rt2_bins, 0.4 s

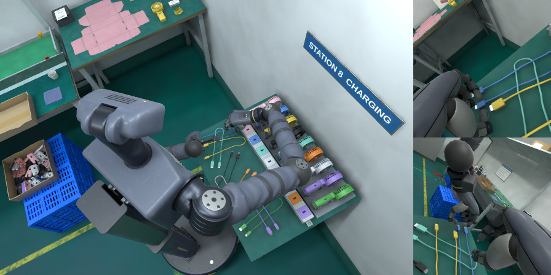R 435 24 145, -24 32 -92, -51 76 40, 7, tips 15 30 125, 15 63 125, 6 43 75, -10 40 67, -22 39 59. L 325 132 36, 9 -5 -100, -52 -86 -1, 9, tips 17 -30 106, 18 -64 108, 6 -43 74, -10 -40 66, -21 -39 59. Base. Camera 19 -386 1224, 26 39 -88, 65 -75 -14

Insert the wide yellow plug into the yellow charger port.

0 128 128 128 128 128 128 234 128 128 128 128 128 128 128 128 128 128 128 128 128 128 128 139 125 107 128 128 126 231 128 128 128 128 128 128 128 128 128 128 128 128 128 128 128 128 128 128
